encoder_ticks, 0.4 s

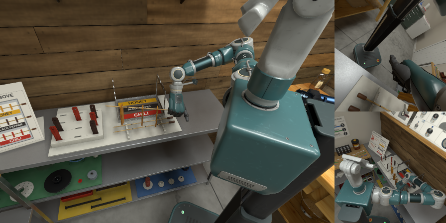R joints 76 88 -99 122 108 -67 -106, 312 -273 130, 21 -1 -98, -60 79 -14, 0, tips 54 100 78, 23 47 56, 5 44 53, -12 42 47, -29 43 47. Torso joints 759. Base. Camera 146 370 760, 23 -71 -67, -93 -37 7
2913,3044,919,3437,3282,1289,842,0,54,100,78,23,47,56,5,44,53,-12,42,47,-29,43,47,759,0,0,2048

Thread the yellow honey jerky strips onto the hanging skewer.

2960,3234,871,3430,3263,1190,647,0,54,101,78,23,49,55,5,47,53,-12,43,46,-29,44,46,760,0,0,2048
